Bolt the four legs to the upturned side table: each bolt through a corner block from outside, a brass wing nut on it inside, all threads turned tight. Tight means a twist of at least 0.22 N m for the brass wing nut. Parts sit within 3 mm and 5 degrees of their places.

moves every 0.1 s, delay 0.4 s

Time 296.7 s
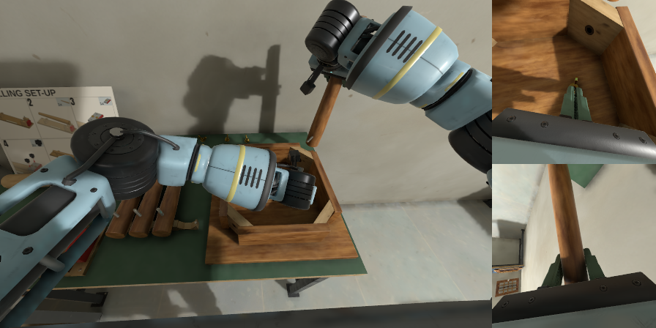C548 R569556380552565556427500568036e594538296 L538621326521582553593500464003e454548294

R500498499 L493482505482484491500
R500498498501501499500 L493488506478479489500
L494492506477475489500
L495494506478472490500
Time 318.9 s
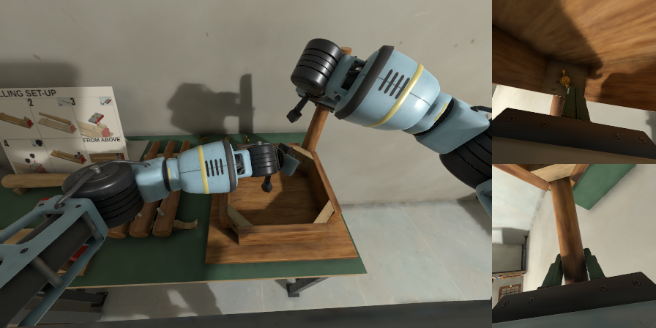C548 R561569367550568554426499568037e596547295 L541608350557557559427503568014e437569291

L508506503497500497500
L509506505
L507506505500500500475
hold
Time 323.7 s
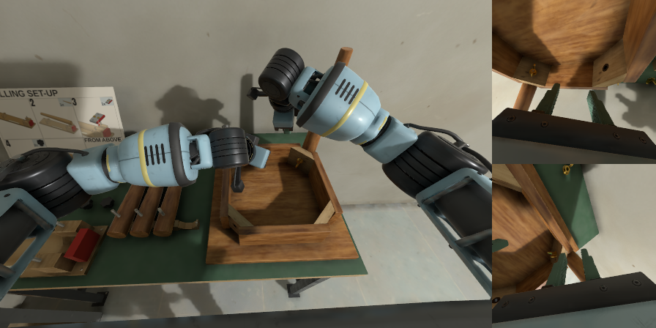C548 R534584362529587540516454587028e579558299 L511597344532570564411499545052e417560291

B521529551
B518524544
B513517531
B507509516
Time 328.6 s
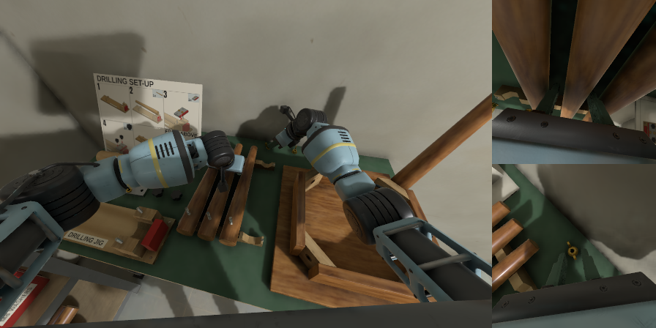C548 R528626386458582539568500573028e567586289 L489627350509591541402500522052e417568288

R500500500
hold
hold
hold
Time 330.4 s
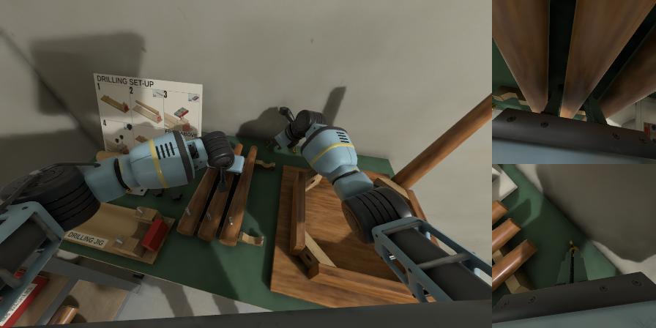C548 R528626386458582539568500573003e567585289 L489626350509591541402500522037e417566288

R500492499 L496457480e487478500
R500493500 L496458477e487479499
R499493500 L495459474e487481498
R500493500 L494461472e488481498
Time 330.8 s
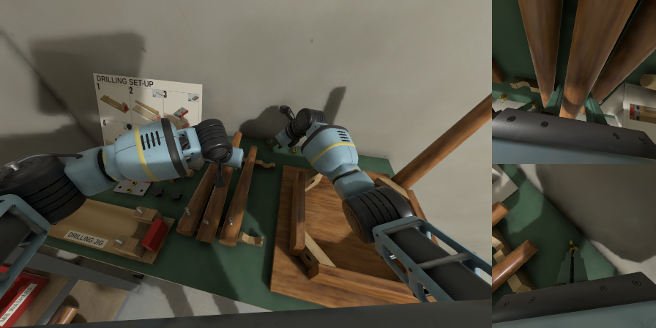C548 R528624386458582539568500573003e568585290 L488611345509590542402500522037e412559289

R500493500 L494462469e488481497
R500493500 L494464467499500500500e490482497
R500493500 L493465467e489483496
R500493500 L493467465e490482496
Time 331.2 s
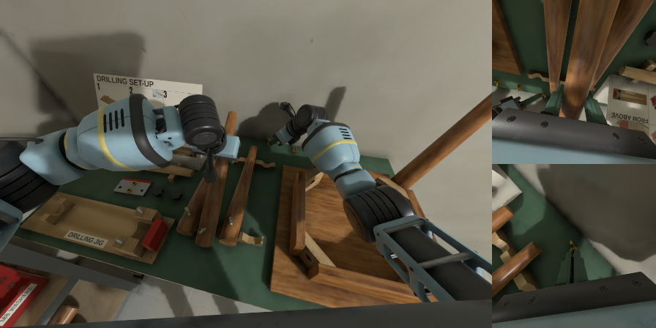C548 R528621386458582539568500573003e568585290 L485593334509590542402500522037e406551288

R499492500501499499500 L494468465500501499500
R498493498503498497500 L495471466500502499500
R495493497508496493500 L499476471500505498500
R491493495513493488500 L504481477501508496490
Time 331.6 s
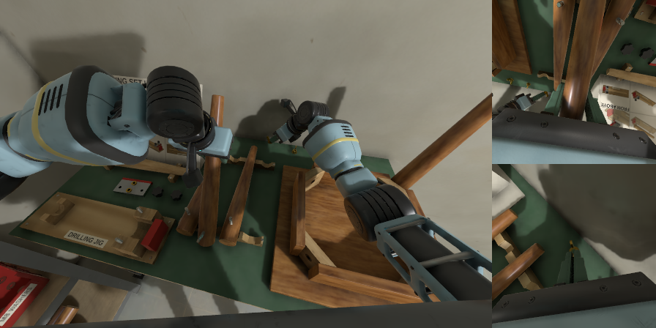C548 R528618386458582539568500573003e568584290 L482578320509590542403500522037e401543286

R487492493518488483500 L510486483501511494500
R484490492523484479500 L514490487501514493500
R482490492525482478500e511513490 L516492489501514494500
R481490492524481479500e513509492 L517492489500514495500
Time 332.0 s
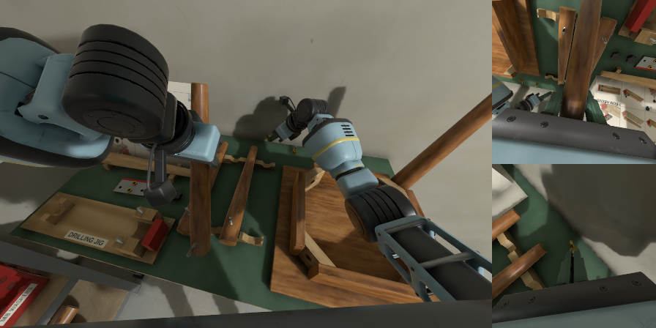C548 R527615386463581544564488576003e569587288 L481567307514590542404502528037e398539285

R482490492523479479500 L518492489499513495500
R482490491522478480500 L519493489499511496500
R482490490521477481500 L519493487499510496500
R483491489521476481500 L521493486499510497500
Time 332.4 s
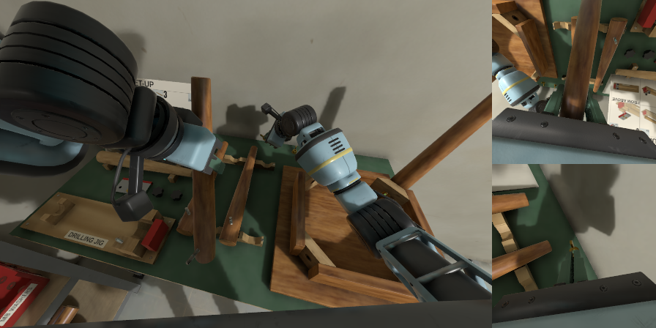C548 R520611382474573564535445576003e574593284 L487562301530587539412510546036e397540284

R484492487521474481500e523496498 L522493487498509497500
R485493484521473481500e526492499 L523493487498508497500
R487494482520473481500e527489500 L524494487499507497500
R488497479519473481500e527486500 L525496487499506498500
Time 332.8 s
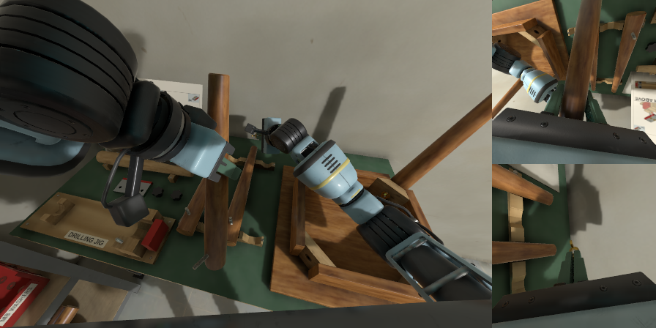C548 R512606378470557576490419557003e580594282 L495559296542585532422516560036e401541286

R490500476519473482500e529484500 L526497488499505497500
R492502473518473483500 L527498490500505496500e521497506
R495504472516475485500 L525500491500504496500
R498504474514478487500 L523500492500502497500
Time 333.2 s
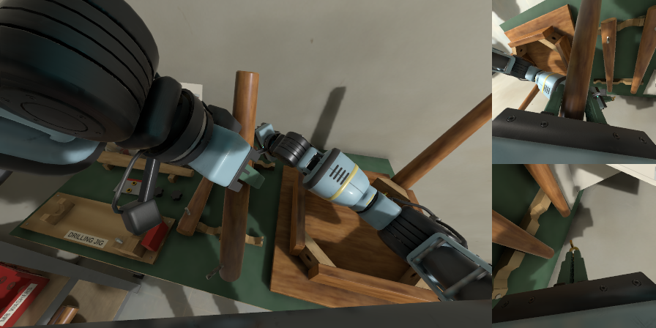C548 R506603371453544576449416517003e592590281 L505557290549583525430520569036e410541290

R499505479510484491500 L517501495500501497500
R500503486507490494500 L511500497500501498500
R499502493503495497500 L504500498
R500500499501498499500 L501499499
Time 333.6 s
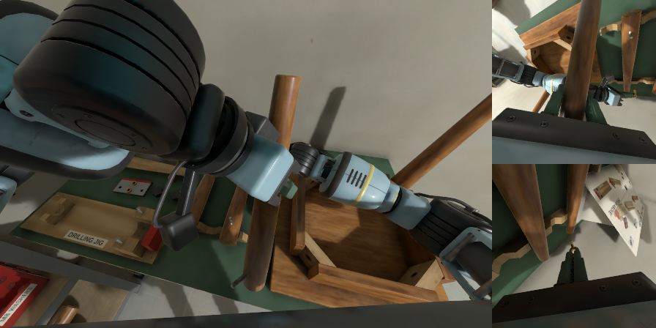C548 R502605360436539565431432473003e603581281 L517557286555580522436524573036e418541293

hold
hold
hold
R499494500e497505496 L499494500500500500500e502500500
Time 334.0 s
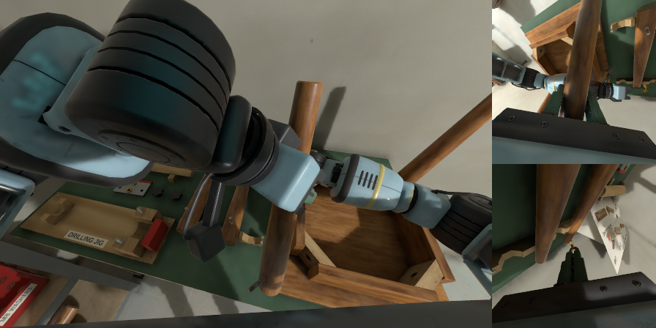C548 R502606354430539560431441458003e606578281 L521557284557579522437525574036e420541293

R499485501e494505491 L499486499e504496499
R500476501501500500500e493500489 L500478499e505489497
R500471501e492496489 L500473499501500500500e505484497
R500471500e492494490 L500471499e504482496
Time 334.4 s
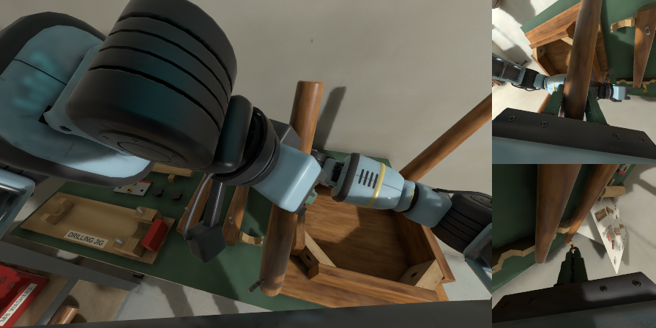C548 R502605355430539560431441458003e606580281 L521557285557579522437525574036e421542293

R500476500e492491491 L500475500e502483496
R500479500e492490491 L500479500e501484495
R500483500e492491490 L500481500e500486494
R500487500e490492488 L500485500499500500500e500488493
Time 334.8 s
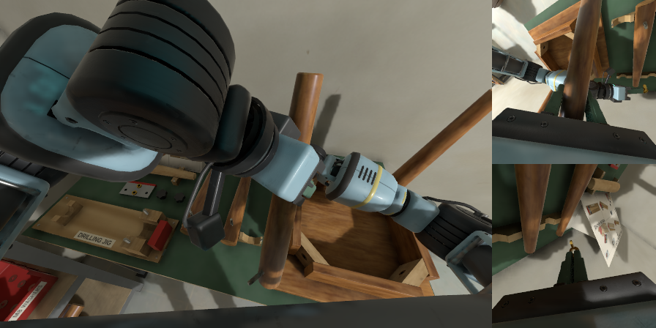C548 R502603358430539560431441457003e602587279 L521555287557579523437524574036e423545295

R500496499500501500500e489496487 L500493500498500500500e499495493
R500502499499501500500e492503491 L499500500e499502496
R500504499 Le500504499
hold
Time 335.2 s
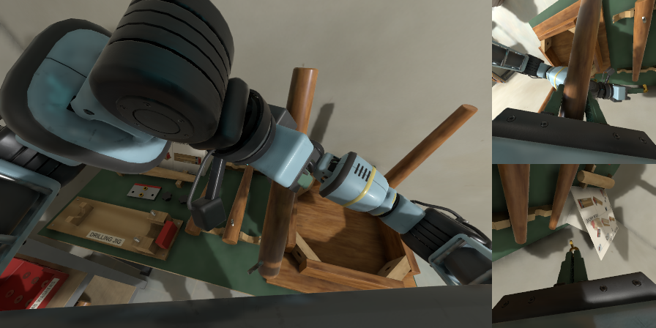C548 R502605363430539560431441457003e598594280 L521557292557579523437524574036e423549297

hold
R500499500 L500498500
B502498495
B507493482
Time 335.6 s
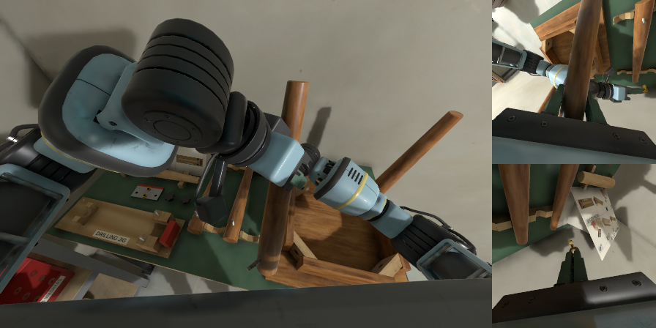C548 R502609364430539560431441458003e596597278 L520560293557579522437525574036e422553297

B514486464
B521480449
B524477441
B524477441
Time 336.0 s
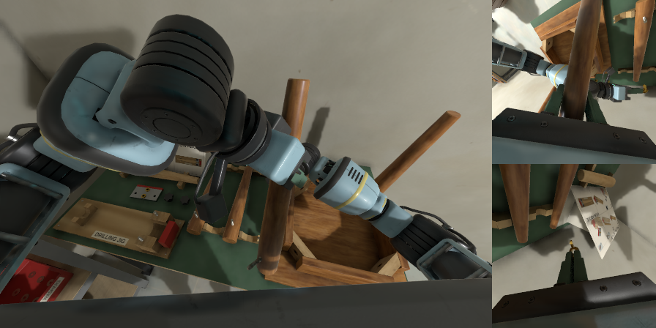C548 R502609364431540560431441458003e597597279 L521560294558579522437525574036e423553298

B521480447
L499498497 B516485460
B509491478
hold
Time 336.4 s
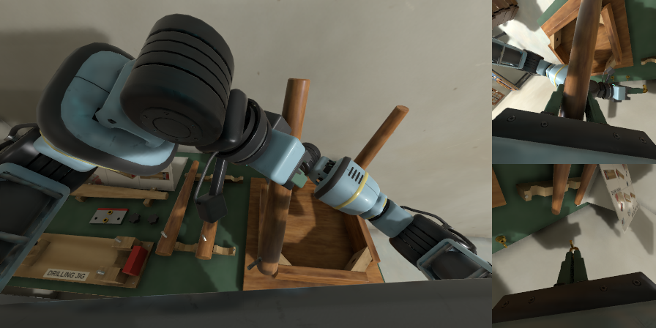C549 R502609364430540560431441458003e596597278 L520560294557579522437525574036e422552297

hold
hold
hold
hold
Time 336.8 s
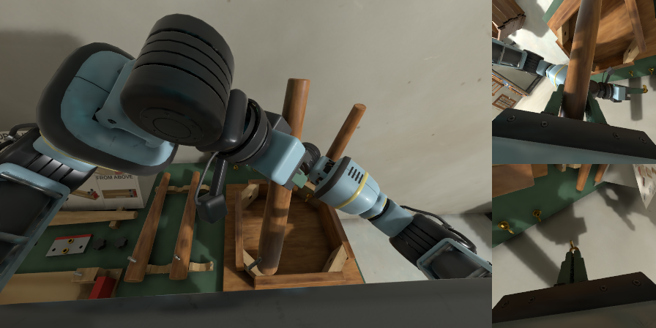C549 R502609364430539560431441458003e595597278 L520560293557579522437525574036e422552297

hold
hold
hold
R500500499 L502501501501500500500
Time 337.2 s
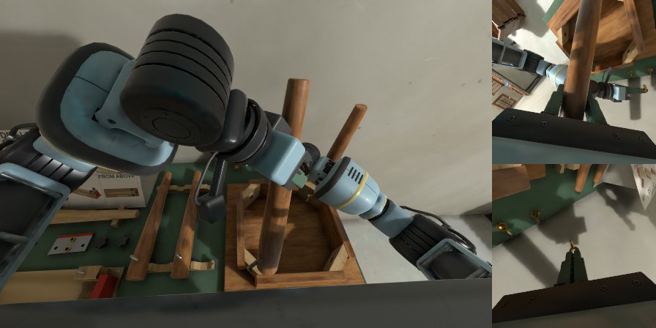C548 R502609364430539560431441458003e596597278 L520560293557579522437525574036e422552297

R500501496501498499500 L504505502503499500500
R500501490503495497500 L510514503509499499500
R499501484504492496500 L516523503515500499500
R500503478506488494500 L520532502520504498500
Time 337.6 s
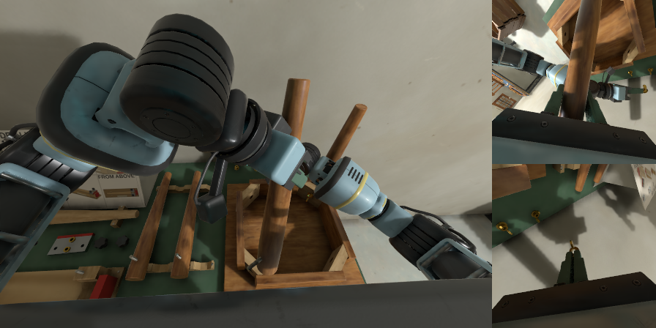C548 R502609364430539560431441458003e596597279 L521560294557579523437524574036e423553297

R500503473507485492500 L520537499522509498500
R501504471508484491500 L514535493521516499500
R501504470508483491500 L507530487519523500500e482516493
R502503472508484493500 L500523483515528502500e472505493
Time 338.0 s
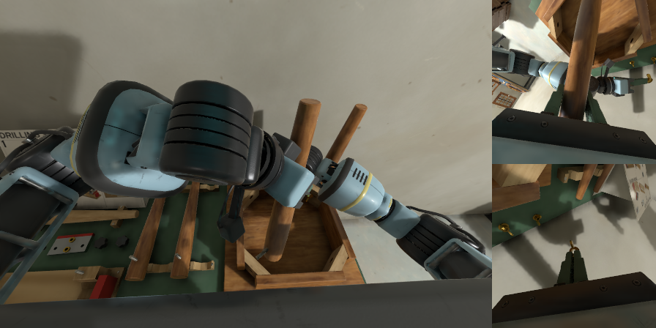C548 R502610357426540554433448447003e601594278 L527570295559571538439509578036e426558297

R503503475507485494500 L494516481511530504500e469493494
R503503479506486494500 L490509481509531505500e469480495
R503503481506487495500 L488505482508532505500e472470497
R503503482505488495500 L487501483507531506500e478462499
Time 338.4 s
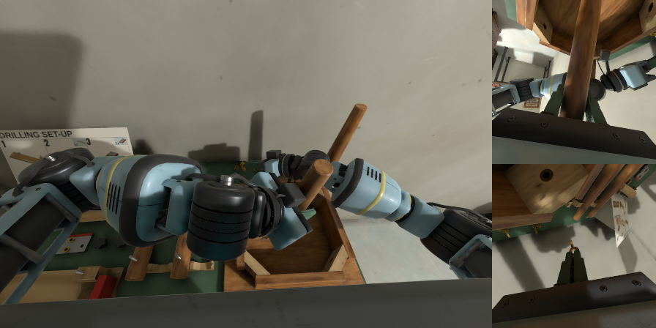C548 R502611344420544540443464426003e609587278 L531583290572559536466485593036e419565294

R503503483504489496500 L487498484506529506500e485459499
R503501485504490497500 L487494486505528505500
R503503486504490497500 L486493488505527505500
R503504486503490497500 L485493488505527506500
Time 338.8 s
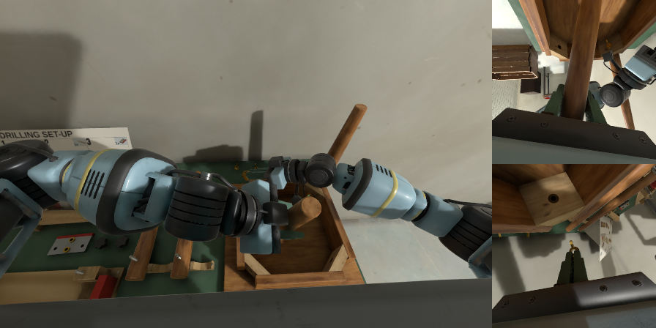C548 R504613335417548528457475413003e613583277 L527586281578562507513472595036e408554293

R503503486503490497500 L484491487505528506500
R503503485504490497500 L484489487504529506500
R503503485504489497500 L482488487504531506500
R503503484503488497500 L481486487504532506500
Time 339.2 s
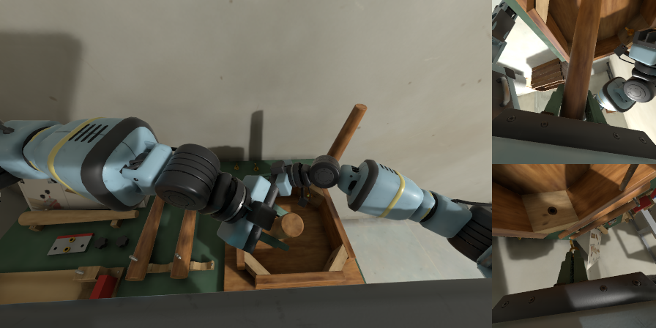C548 R505614329416551518470482406003e615582277 L520585275570569481553469579036e405542292

R504504483503488497500 L480484487504532506500e516493506
R504505482503487497500 L479483488504533506500e518488506
R504505482503486497500 L479482489503533506500e520487506
R504506481504485498500 L478482491503533506500e521486505
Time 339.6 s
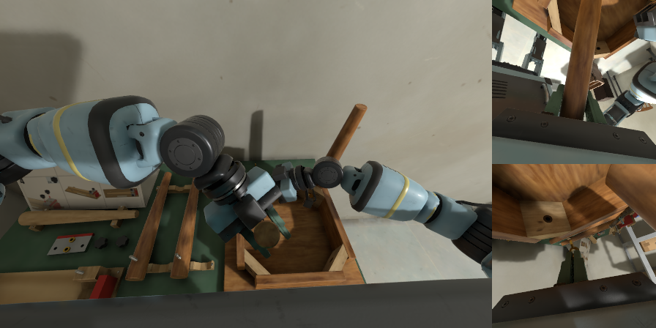C548 R506615323416554506485488402003e616582276 L513580270549576458584471546036e408542294

R505508480503484498500 L478483491502532506500
R506508479503482498500 L479484490501531507500
R506510477503480499500 L479488489499531508500e527492505
R507513475502477500500e494504504 L480496488496530510500e529495504
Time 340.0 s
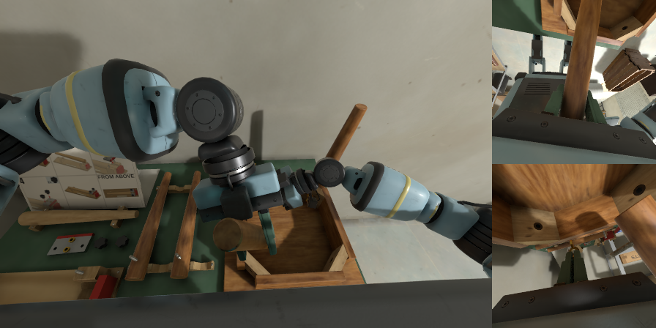C548 R508618314418557492506494400003e616582275 L503573266518581444598478499036e416537296

R507515474502475500500 L481505485494528513500
R507514477502476501500 L485514483493523514500
R507515479500479502500 L489522483493516513500e526509502
R505510487500486502500 L493518488495509509500e518500500
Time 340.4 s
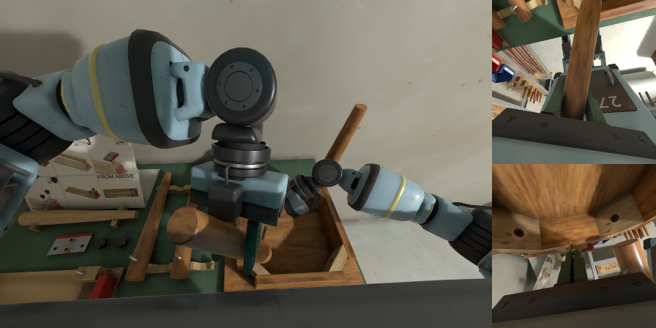C548 R511622304425559470535497407003e615583276 L494569261481580442589489455036e427534298

R502506493500492501500 L496511493497505506500e511497500
R501503496500496500500 L499507496499502503500e506499500
R501501498 L500504498499501502500
L500501499
